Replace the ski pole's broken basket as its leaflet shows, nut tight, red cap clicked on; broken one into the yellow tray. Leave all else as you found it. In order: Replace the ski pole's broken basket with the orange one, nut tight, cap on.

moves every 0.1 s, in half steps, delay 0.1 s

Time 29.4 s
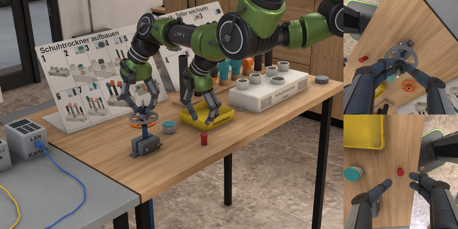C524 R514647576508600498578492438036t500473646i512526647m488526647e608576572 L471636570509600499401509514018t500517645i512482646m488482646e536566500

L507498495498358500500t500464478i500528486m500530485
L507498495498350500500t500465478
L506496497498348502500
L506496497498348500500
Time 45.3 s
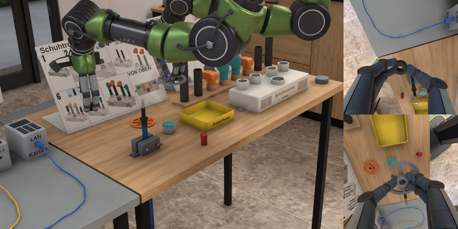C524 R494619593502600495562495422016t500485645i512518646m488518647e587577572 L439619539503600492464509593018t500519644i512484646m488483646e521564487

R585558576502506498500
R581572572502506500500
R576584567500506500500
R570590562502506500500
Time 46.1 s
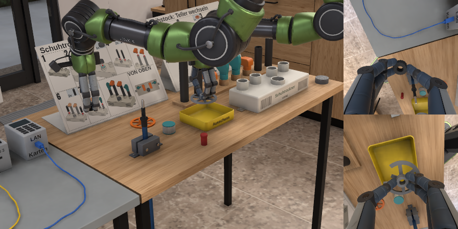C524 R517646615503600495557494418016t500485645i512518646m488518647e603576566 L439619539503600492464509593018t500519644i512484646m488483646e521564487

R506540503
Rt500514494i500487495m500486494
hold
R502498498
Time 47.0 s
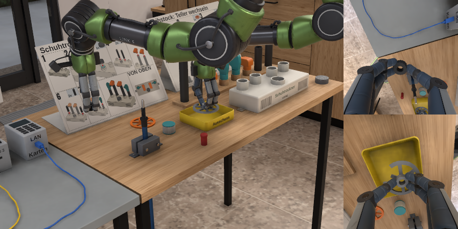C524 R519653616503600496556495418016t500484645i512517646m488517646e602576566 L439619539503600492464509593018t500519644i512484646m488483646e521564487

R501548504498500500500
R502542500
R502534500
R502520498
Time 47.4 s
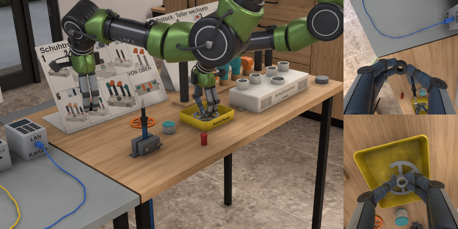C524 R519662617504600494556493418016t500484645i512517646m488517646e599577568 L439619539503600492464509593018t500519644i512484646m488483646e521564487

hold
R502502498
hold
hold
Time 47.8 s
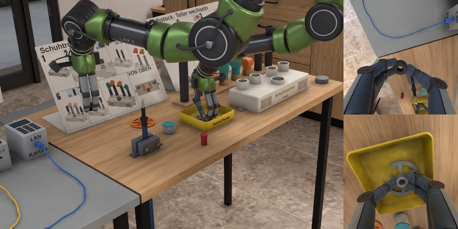C524 R519664617503600494556493418016t500484645i512517646m488517646e599577568 L439619539503600492464509593018t500519644i512484646m488483646e521564487

hold
Rt500508498i500493498m500493498
R500496500t500501500i500499500m500499500
Rt500499500i500502500m500501500
R500494498t500498500i500503500m500503500
R502496498t500497499i500504499m500504499
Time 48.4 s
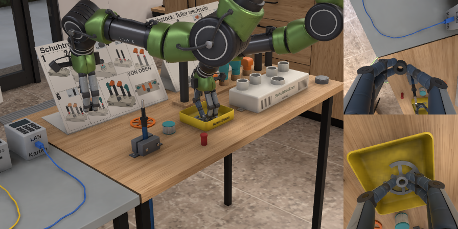C524 R519664618503600494556493418019t500482646i512519647m488519647e598577568 L439619539503600492464509593018t500519644i512484646m488483646e521564487

R502492498t500491500i500507500m500507500
R502476498t500492500
R500454498m500503500
R490432499i500501500m500501500
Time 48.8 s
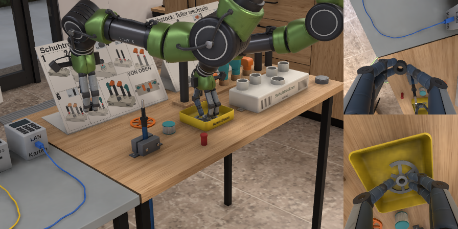C524 R519663618503600494556493418033t500475645i512525646m488525646e599577568 L439619539503600492464509593018t500519644i512484646m488483646e521564487

R474422498500498500500
R438440498500494500500
R402466497502490500500
R376490495502488500500
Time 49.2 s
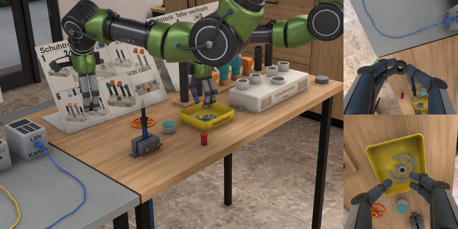C524 R515651617503600494557493418035t500473645i512526646m488526646e599577568 L439619539503600492464509593018t500519644i512484646m488483646e521564487

R367500496502488500500
R365504496500488502500
R368504494500486502500
R372504495500486502500
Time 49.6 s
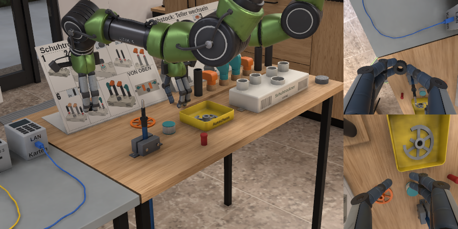C524 R492651617504600495563494423035t500473645i512526646m488526646e581576576 L439619539503600492464509593018t500519644i512484646m488483646e520564487

R378502494502488502500 Lt500478491i500519492m500524489
R400502496502492502500
R426500496502494502500
R460500497
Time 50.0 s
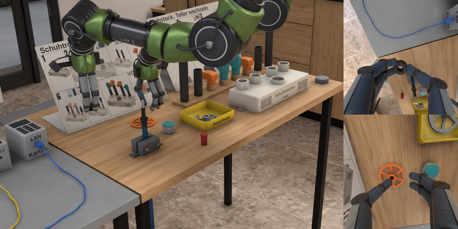C524 R471652616504600496568495427035t500473645i512526646m488526646e561571581 L439619539503600492464509593018t500519644i512484646m488483646e521564487

R482498498
R498498498500498500500
hold
hold
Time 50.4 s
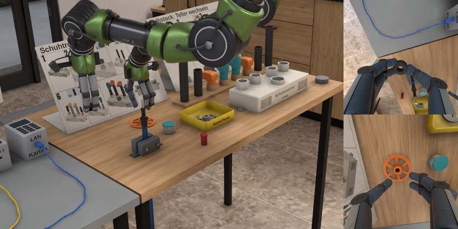C524 R466652616504600496570495428035t500473645i512526646m488526646e555568582 L439619539503600492464509593018t500519644i512484646m488484646e521564487

hold
R501518510
R504536519500502500500
R504550519
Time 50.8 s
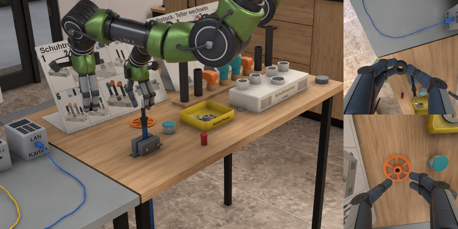C524 R466653616504600496570495429035t500473645i512526646m488526646e555568582 L439619539503600492464509593018t500519644i512484646m488484646e521564487

R505550511
R503546505
R504540501
R502526498
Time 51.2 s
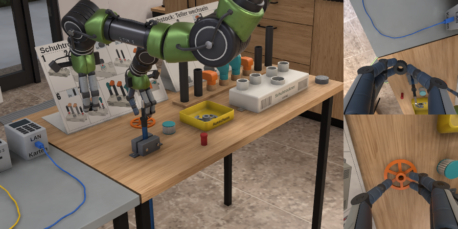C524 R466662619504600496569494428035t500473645i512526646m488526646e550565585 L439619539503600492464509593018t500519644i512484646m488484646e521564487

hold
hold
hold
hold
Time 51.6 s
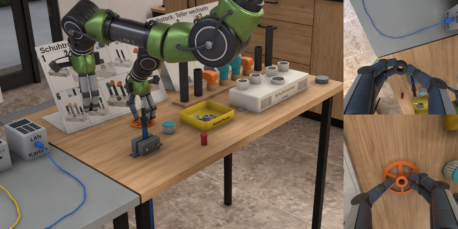C524 R466665619504600496569495428035t500473645i512526646m488526646e547563586 L439619539503600492464509593018t500519644i512484646m488484646e521564487

hold
Rt500504500i500496500m500496500
R502498498500498502500t500505500
Rt500505500i500496500m500496500
R504498501500500500500t500505500i500496500m500496500
R502496500500502500500t500505500i500496500m500496500
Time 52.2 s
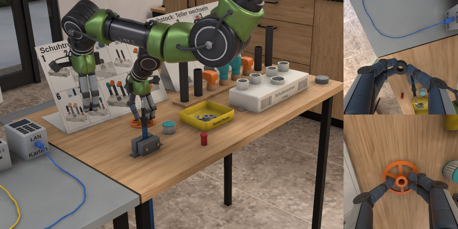C524 R466665619503600496570495429028t500477645i512522646m488522646e547564586 L439619539503600492464509593018t500519644i512484646m488484646e521564487

Rt500505500i500496500m500496500
Rt500505500i500496500m500496500
Rt500500499i500495500m500501500
Rt500505498i500496499m500496499
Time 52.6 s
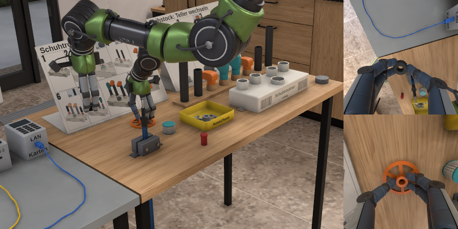C524 R466665619503600496569495428019t500482646i512518647m488519647e547563586 L439619539503600492464509593018t500519644i512484646m488484646e521564487

R504494499t500512495i500492497m500491497
R504478499t500515494i500491496m500490496
R503454496t500511496i500493497m500492497
R503422492i500492497
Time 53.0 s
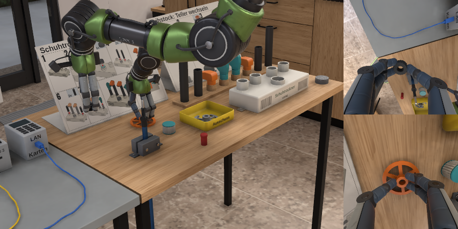C524 R466663619503600496569495428017t500484645i512517646m488518646e548564585 L439619539503600492464509593018t500519644i512484646m488484646e521564487

R504398482
R506382471t500511496i500491497m500491497
R508378459t500512496i500490497m500489497
R507380446t500514495i500489496m500488496
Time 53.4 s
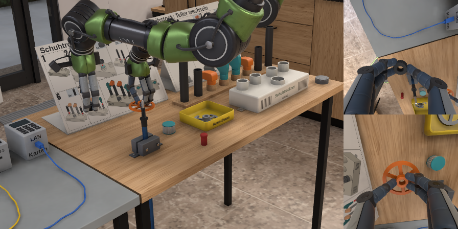C524 R466646616503600496569495428017t500484645i512517646m488518646e557569582 L439619539503600492464509593018t500519644i512484646m488484646e521564487

R506382440i500488496
R507386432t500514494
R510392425
R510402413
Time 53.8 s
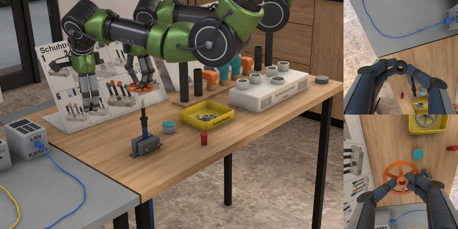C524 R467627606503600497569496428016t500484645i512517646m488518646e563572578 L439619539503600492464509593018t500519644i512484646m488484646e521564487

R511416401
R513442389
R514468379
R514500381
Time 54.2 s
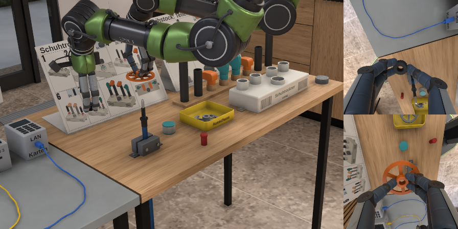C524 R469614589503600497569496428016t500484644i512517646m488518646e565572573 L439619539503600492464509593018t500519644i512484646m488484646e521564487

R511526392
R508542424
R506544456
R505532480
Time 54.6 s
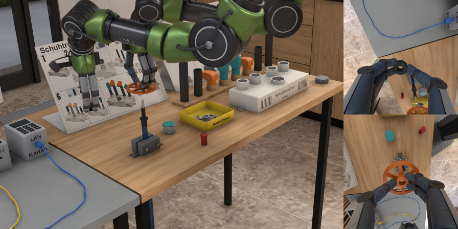C524 R471618572503600497569495428016t500484644i512517646m488518646e567573569 L439619539503600492464509593018t500519644i512484646m488484646e521564487

hold
hold
hold
hold
R502510502496502499500
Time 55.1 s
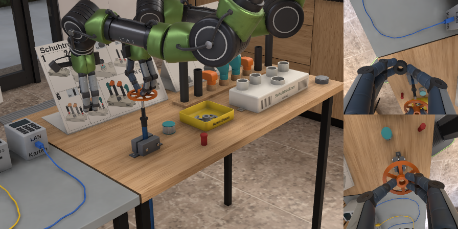C524 R471621570503600496569495428016t500484644i512517646m488518646e567573568 L439619539503600492464509593018t500519644i512484646m488484646e521564487

R499522504494502499500
R499536504494502499500
R500544502
R502548500
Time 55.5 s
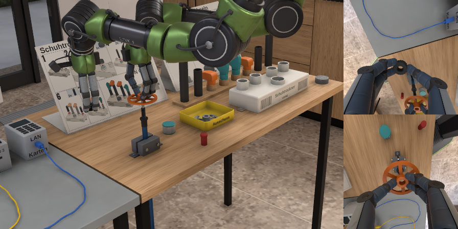C524 R471625571504600493569492428016t500484644i512517646m488518646e567573569 L439619539503600492464509593018t500519644i512484646m488484646e521564487

R502550500
R502548500
R502542500
R502536500
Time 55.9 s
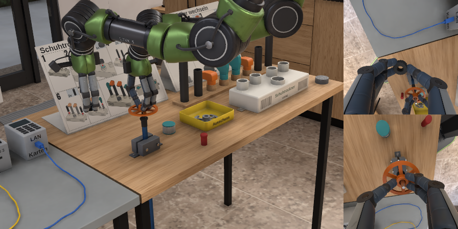C524 R471634571504600493569492428016t500484644i512517646m488518646e567573569 L439619539503600492464509593018t500519644i512484646m488484646e521564487

R502528500
R502518498
hold
hold
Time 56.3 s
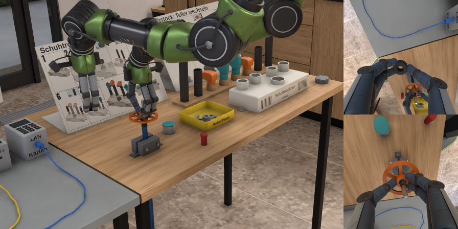C524 R471639571504600493568492428016t500484644i512517646m488518646e567573569 L439619539503600492464509593018t500519644i512484646m488484646e521564487

hold
Rt500510497i500491497m500490497 L502498500500502500500
R502496500t500503499i500497499m500497499
Rt500499500i500501500m500501500
R502496500t500498500i500502500m500502500
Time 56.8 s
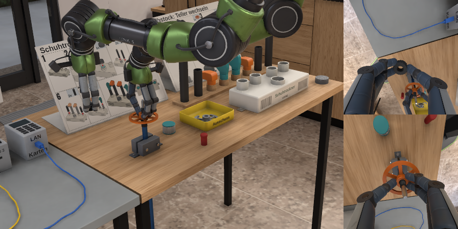C524 R471639571504600493569492428017t500483645i512517646m488518646e567573569 L439619539503600492465509593018t500519644i512484646m488484646e520564487

R502496500t500497500i500503500m500503500
R502492500t500496500i500504500m500504500
R502474500t500493500i500507500m500507500
R502452498t500494500i500505500m500504500
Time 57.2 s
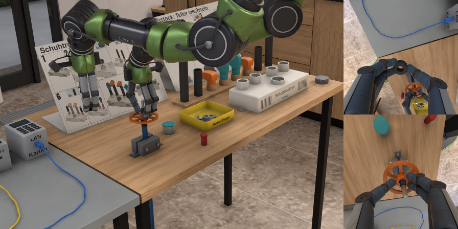C524 R471638571504600493569492428024t500480645i512521646m488521647e567573569 L439619539503600492465509593018t500519644i512484646m488484646e520564487

R502430498t500495500
R508420499 L504498501500502500500
R530418502500498500500 L516498512500504500500
R560426506500494498500 L531498526500508500500
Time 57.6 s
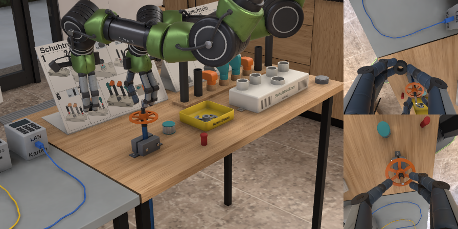C524 R471628571504600493568493427035t500473645i512526646m488525647e568573569 L439619539503600492465509593018t500519644i512484646m488484646e520564487

R595454511502490498500 L554498546500514500500
R619484512502488498500 L570496562500518500500
R633516514502488498500 L583498574500522500500
R631536514500488498500 L588498581500524500500
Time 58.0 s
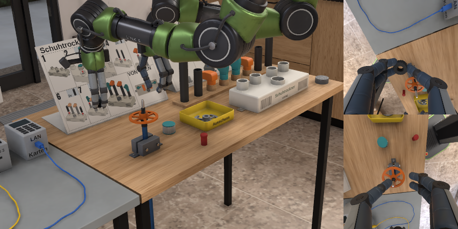C524 R484619572504600494572493431035t500473645i512526646m488525647e580576570 L446619546503600492472509596018t500519644i512484646m488484646e524565489

R621560512500488498500 L588498581500524500500
R608580511500488500500 L588500581500524500500
R588598508502490500500 L585502576500524500500
R568606505 L577508569502522498500
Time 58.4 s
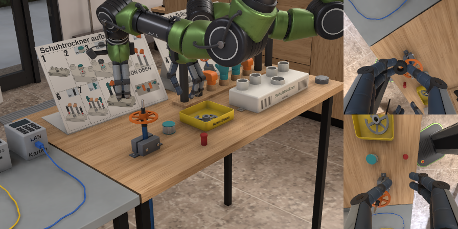C524 R505628575505600495577493436035t500473645i512526646m488525647e602576572 L461618560501600491486509599018t500519644i512484646m488484646e529566493

R544594502500496500500 L556518550502514498500
R524574501 L533528527502508498500
R510544499 L515524510
L504514501500502500500
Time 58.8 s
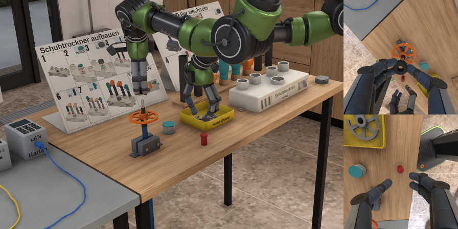C524 R514645576505600495579493439035t500473645i512526646m488525647e610575572 L471621570501600491495509600018t500519644i512484646m488484646e532566496

hold
R502500498
hold
hold
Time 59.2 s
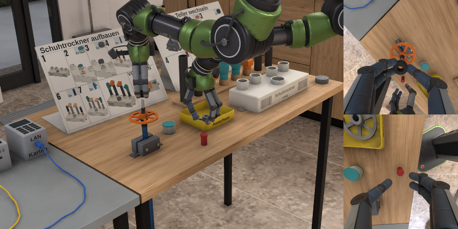C524 R514647576505600495579493439035t500473645i512526646m488525647e611575572 L471623570501600491496509600018t500519644i512484646m488484646e533566496

L502516498
L500534498500498500500
L500550498
L500552498
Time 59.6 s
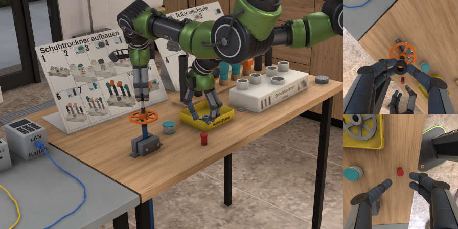C524 R515647576505600495579493439035t500473645i512526646m488525647e611575572 L471627570501600491496509599018t500519644i512484646m488484646e532566496

L500546498502500502500
L500536498502508502500
L502522498500550502500
L502510498500598500500
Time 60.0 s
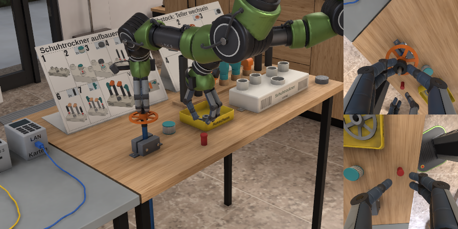C524 R514647576505600495579493439035t500473645i512526646m488525647e611575572 L471635570500600491499509600018t500520644i512484645m488484646e532566496

L504504499500632500500
L505502497500646498500t500473488i500521491m500526487
L505502497500650498500t500470485i500523489m500528485
L505502497500652498500t500467482i500526487m500531483
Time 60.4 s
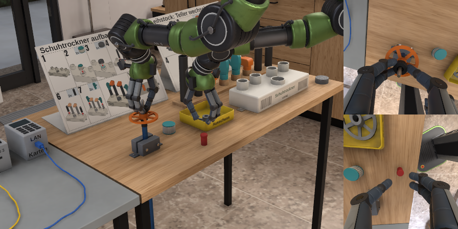C524 R515647576505600495579493439035t500473645i512526646m488525647e611575572 L471635570493600493567510574018t500519644i512484645m488484646e526561501

L503502496498652498500
L503500496498652498500
L503500496498652498500
L501500496498652500500
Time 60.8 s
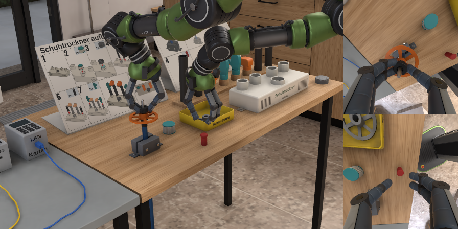C524 R515647576505600495579493439035t500473645i512526646m488525647e610575572 L472635570490600501599510494018t500519644i512485645m488484646e517551511

L501500496498652500500
L501500496498652502500
L501500496498652502500
L500500498498652502500
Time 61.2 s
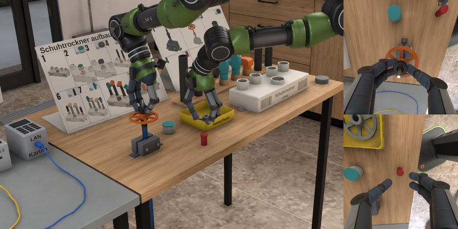C524 R514647576505600495579493439035t500473645i512526646m488525647e610575572 L472635570495600509558510419018t500519644i512485645m488484646e515543519

L500500498498652502500
L500500498497652504500
L500500500499652504500
L500500500499652504500
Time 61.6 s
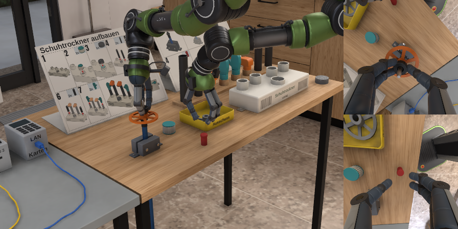C524 R514647576505600495579493439035t500473645i512526646m488525647e611575572 L471635570504600509473510404018t500519644i512485645m488484646e523550517

L500500500500652502500
L500498500500654502500
L502498500502654502500
L502498500501644504500
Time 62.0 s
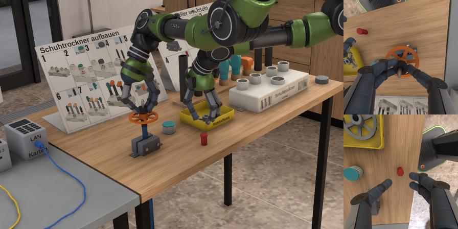C524 R514647576505600495579493439035t500473645i512526646m488525647e611575572 L471635570510599503408510462018t500519644i512485645m488484646e532560508

L502498500503602505500
L502498500501554504500
hold
hold
